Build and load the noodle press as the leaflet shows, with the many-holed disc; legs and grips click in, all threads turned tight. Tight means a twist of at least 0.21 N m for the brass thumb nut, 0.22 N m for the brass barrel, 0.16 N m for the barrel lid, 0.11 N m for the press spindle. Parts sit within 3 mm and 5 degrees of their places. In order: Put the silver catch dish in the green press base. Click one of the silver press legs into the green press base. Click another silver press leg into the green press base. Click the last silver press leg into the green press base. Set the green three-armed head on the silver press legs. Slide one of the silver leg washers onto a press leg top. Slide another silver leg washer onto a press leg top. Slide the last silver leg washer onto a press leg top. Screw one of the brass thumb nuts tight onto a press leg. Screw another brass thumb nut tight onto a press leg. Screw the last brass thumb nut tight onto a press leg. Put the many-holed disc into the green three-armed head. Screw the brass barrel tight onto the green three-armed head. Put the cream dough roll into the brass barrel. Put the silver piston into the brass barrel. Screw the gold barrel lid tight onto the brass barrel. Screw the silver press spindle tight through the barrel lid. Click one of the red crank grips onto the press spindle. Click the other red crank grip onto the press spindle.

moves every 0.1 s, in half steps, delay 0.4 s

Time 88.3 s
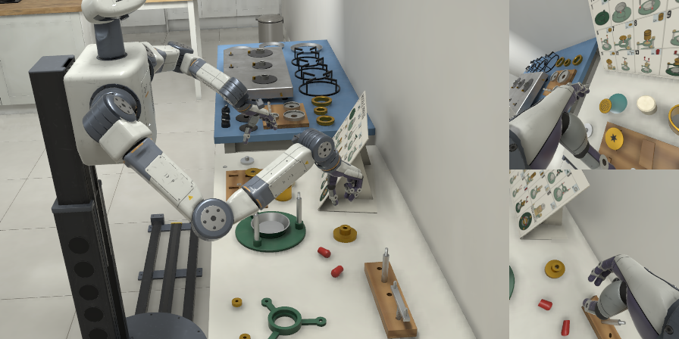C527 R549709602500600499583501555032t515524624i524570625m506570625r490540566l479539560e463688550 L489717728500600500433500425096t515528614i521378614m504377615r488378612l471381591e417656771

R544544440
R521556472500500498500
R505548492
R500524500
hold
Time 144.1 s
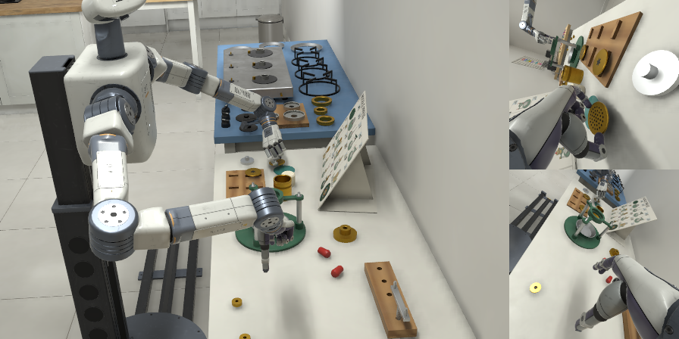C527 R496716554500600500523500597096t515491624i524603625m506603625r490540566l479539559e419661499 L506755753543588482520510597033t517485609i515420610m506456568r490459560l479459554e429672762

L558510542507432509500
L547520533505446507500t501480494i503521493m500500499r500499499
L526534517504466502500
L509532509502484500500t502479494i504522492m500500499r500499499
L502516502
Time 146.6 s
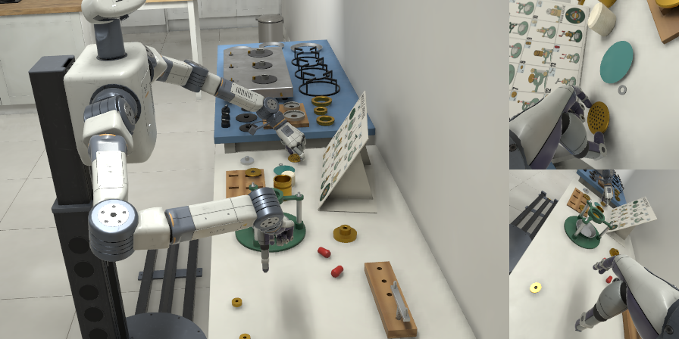C527 R496716553500600500523500597096t515491624i524603625m506603625r490540566l479539559e419661499 L523758768533592522445500584032t516484609i516419610m506455563r489457557l478458551e430671762

Lt499503507i500495507
L500496500t500503504i500497505m500501504r500502503l500501501
L500496500t499502501i500497503
L502492500t500502501i500498502l500500501
L500478500i500498501r500500501l501500501
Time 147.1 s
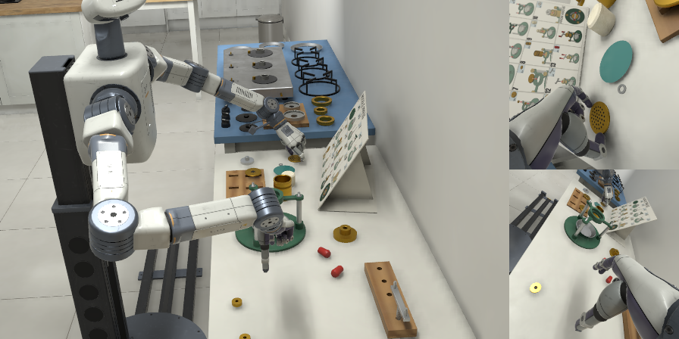C527 R496716554500600500523500597096t515491624i524603625m506603625r490540566l479539559e419661499 L523758768533592521446500584036t516486614i516417615m506455563r490457557l478458551e430671761

L498462498500498502500t500499498i499505493m500500507r500501506l501502507
L487454491495486510500t501490489i501512488l501502507
L474456479486474517500i501512490m500500506
L461470470478460522500t501492493i502510495
L453488465473450525500t500495498i501508499
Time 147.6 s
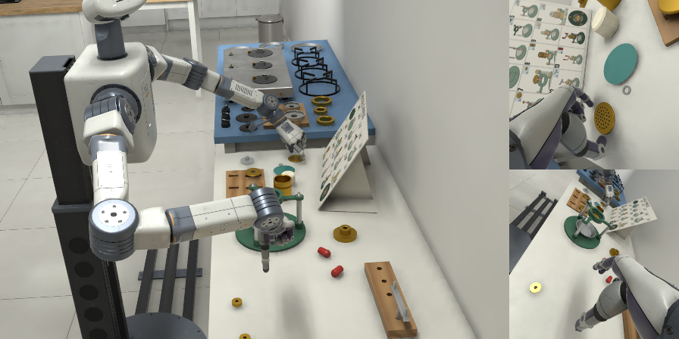C527 R496716554500600500523500597096t515491624i524603625m506603625r490540566l479539559e419661499 L523754768533592522446499584040t516489617i515413619m506456567r490459560l478459553e429669763

L451504465469450525500t500498500
L453516467470454521500
L468532479478468514500t500499500e496496502
L487540493489484507500t501497500
L498528498
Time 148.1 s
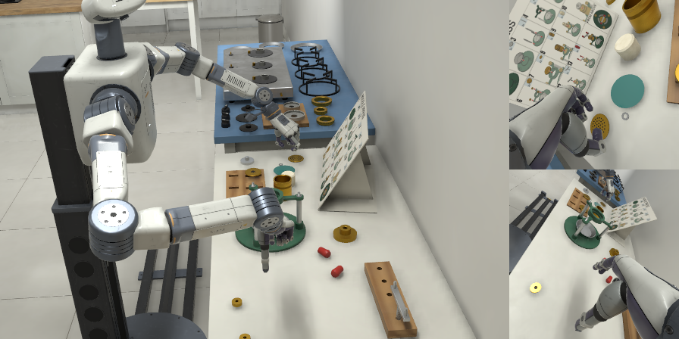C527 R496716553500600500523500597096t515491624i524603625m506603625r490540566l479539559e419661499 L515747762513598514425500566021t517478607i517429608m506456574r490460566l478461559e423658770

Lt500498499i500504499m500500499
L502500500t500499500i500501500m500501500
Lt500497499i501503499m500500499
L500502500t500499500i500498500m500500501
L500512498
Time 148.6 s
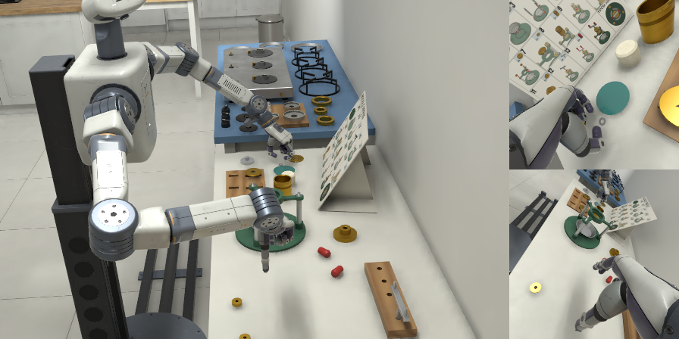C527 R496716554500600500523500597096t515491624i524603625m506603625r490540566l479539559e419661499 L508754756500600500411500545016t517475607i517432608m506456574r490460566l478461559e422658770

L500522498t500501500
L500524498
L500520500
L500514498
L500510500
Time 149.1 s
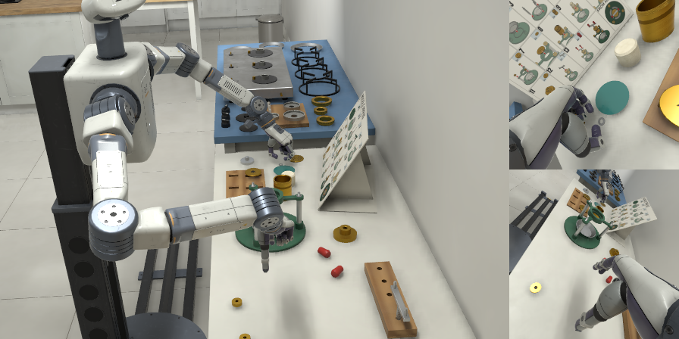C527 R496716554500600500523500597096t515491624i524603625m506603625r490540566l479539559e419661500 L508756756500600500411500546014t517473606i517432608m506457575r490460566l478461559e422658770

hold
hold
hold
hold
L500502502
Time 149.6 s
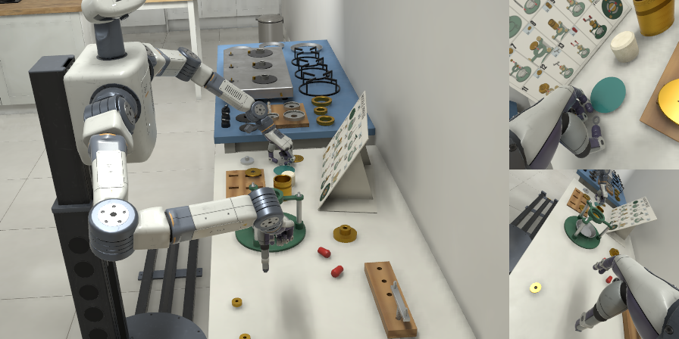C527 R496716554500600500523500597096t515491624i524603625m506603625r490540566l479539559e419661500 L508760756500600500411500546014t517473606i517432608m506456575r490460566l478461559e423662768

hold
L498502500502498500500
L498502498
L500502500
L500504500
L500504500
Lt500495500i500504500
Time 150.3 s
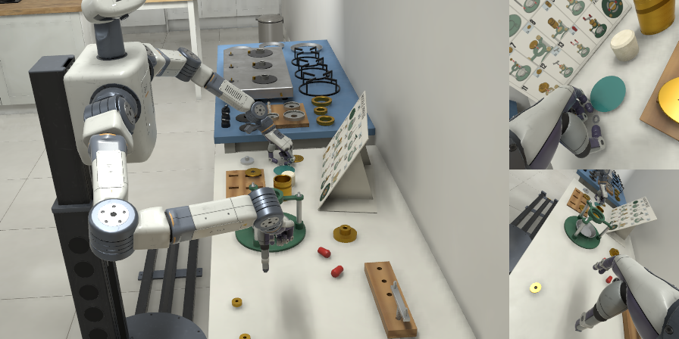C527 R496716554500600500523500597096t515491624i524603625m506603625r490540566l479539559e419661500 L507760756500600500411500545014t517473606i517432608m506456575r490460566l478461559e423662768

Li500504501
Li500504501
Li500504501
Li500504500
Lt500503500i500505500
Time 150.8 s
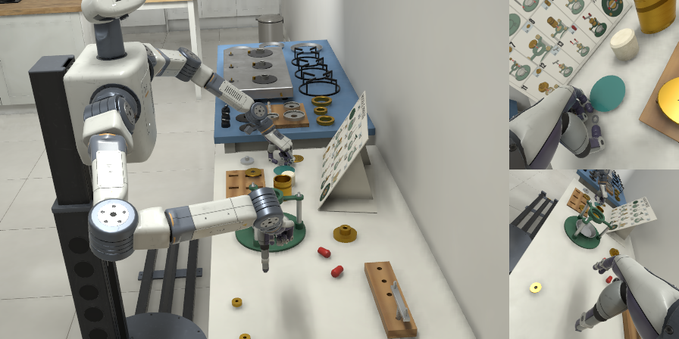C527 R496716553500600500523500597096t515491624i524603625m506603625r490540566l479539559e419661500 L507761756500600501411500545013t517473606i517433607m506457575r490460566l478461559e423662768

Lt500504500i500505500
hold
Li500504501
Li500504501
Li500504500
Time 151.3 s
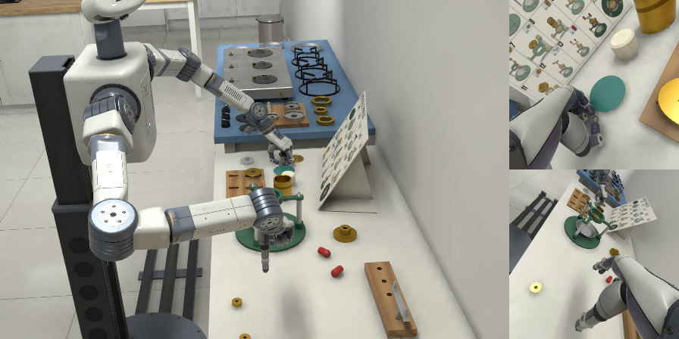C527 R496716553500600500523500597096t515491624i524603625m506603625r490540566l479539559e419661500 L508761756500600501411500545006t517469606i518439607m506457575r490460566l478461559e423662768

L498504502500502500500i500505500
Lt500499500i500501500m500500499
L500502500500500500500t501496499i501502499m500500497r500499498l501499498
Lr500500497
Lt501495498i501503498m500500497l501500497
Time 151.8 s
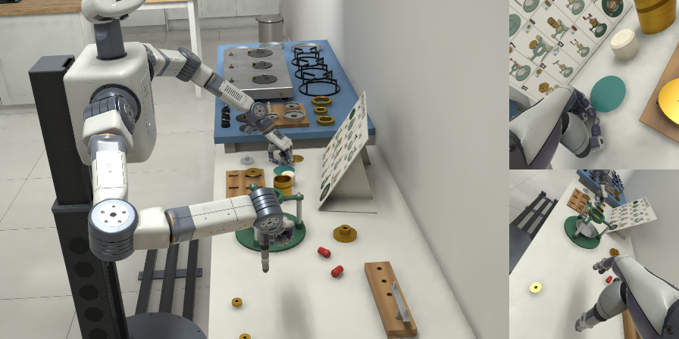C527 R496716553500600500523500597096t515491624i524603625m506603625r490540566l479539559e419661500 L508761756500600501411500545006t517472606i519445608m506457575r490460566l478461559e423662768

Lm500500497r500500497l500500498
Li500505498m500500497r500500497l500500498
Lt500498498m500500497l500500498
L500504500m500500497r500500497l501499498
hold
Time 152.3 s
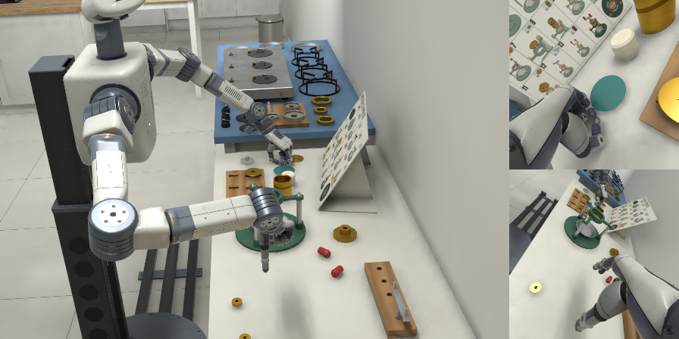C527 R496716554500600500523500597096t515491624i524603625m506603625r490540566l479539559e419661500 L507760756501600500411500545005t517470607i519445608m506456572r490460563l479460557e423662768

L500496500m500500497r500499498l500499498
L500480500
L499462488t500499499i501505497m500499498r500499499
L495448467t500500499i501504498m500499500r500499500
L490448441m500500502r500499501l500500501
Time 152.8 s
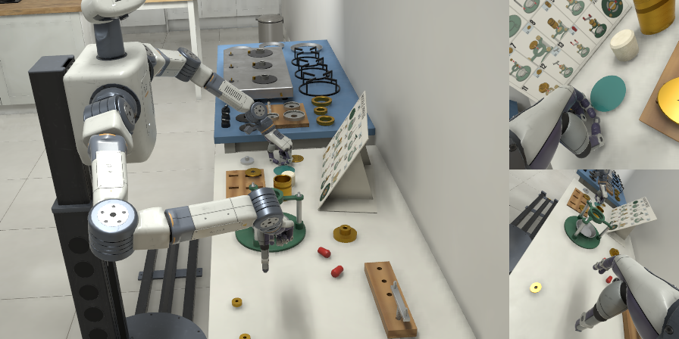C527 R496716553500600500523500597096t515491624i524603625m506603625r490540566l479539559e419661499 L508760756501600500411500545004t517469607i519444608m507456567r490460559l479460554e423662768

L487450414i501504498
L485456398r500500501l501500502
L483460394t500498499i501504497
L483462390l501500500
L482462383t500497498i501505497m500500499r500500499l500500499
